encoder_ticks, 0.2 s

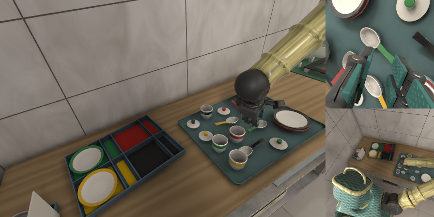R joints 135 50 27 138 -103 -82 68, 514 -375 111, 9 -52 -85, -14 84 -52, 28. Torso joints 673. Base. Camera 299 162 559, 68 -43 -59, -60 -79 -11
3586,2621,2352,3618,872,1111,2817,28,673,0,0,2048

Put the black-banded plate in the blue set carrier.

3621,2695,2298,3613,878,1084,2842,28,674,0,0,2048
